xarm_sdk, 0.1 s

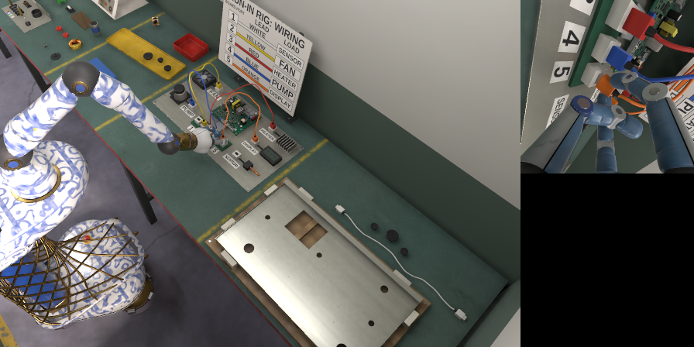R 641 -237 868, 80 3 -61, 61 -5 79, 23, tips 0 29 103, 15 4 148, -15 4 148. Base. Camera 88 -1070 2118, 37 41 -83, 74 -67 0
arm.set_servo_cartesian([640.7, -236.6, 867.5, 127.4, -3.3, 89.3])
arm.set_gripper_position(141)
arm.move_thumb(0.0, 28.6, 102.6)
arm.move_index(14.8, 4.3, 147.9)
arm.move_middle(-14.6, 4.3, 147.9)
base.move(0.0, 0.0, 0.0)

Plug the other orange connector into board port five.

arm.set_servo_cartesian([640.8, -235.2, 863.2, 127.1, -0.4, 89.3])
arm.set_gripper_position(51)
arm.move_index(-2.5, -0.3, 140.2)
arm.move_middle(2.0, -1.3, 139.4)
base.move(0.0, 0.1, 0.0)
